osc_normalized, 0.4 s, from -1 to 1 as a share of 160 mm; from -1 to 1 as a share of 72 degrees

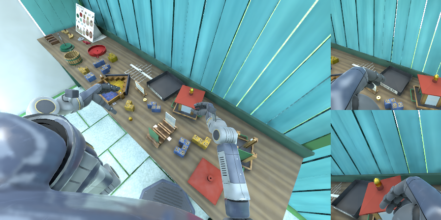R 532 6 1078, 29 77 -56, 94 -35 0, 18, tips 15 30 124, 21 63 126, 4 63 125, -12 64 122, -28 66 109. L 367 344 1207, 35 -59 -73, -92 -37 -14, 96, tips 15 12 123, 21 -106 124, 4 -106 125, -13 -107 122, -28 -104 102. Base. Head 19 56. Camera 100 24 1650, 53 18 -83, 32 -95 0

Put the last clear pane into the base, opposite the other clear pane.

[-0.032, 0.548, -0.276, 0.009, 0.026, -0.036, 0.63, 0.000, 0.000, 0.000, 0.000, 0.000, 0.000, 0.000, 0.000, 0.000, 0.000, 0.000, 0.000, 0.000, 0.000, 0.000, 0.001, 0.002, -0.001, 0.000, 0.000, 0.000, -1.00, 0.000, 0.000, 0.000, 0.000, 0.000, 0.000, 0.000, 0.000, 0.000, 0.000, 0.000, 0.000, 0.000, 0.000, 0.000, 0.000, 0.000, 0.000, 0.000, 0.000]
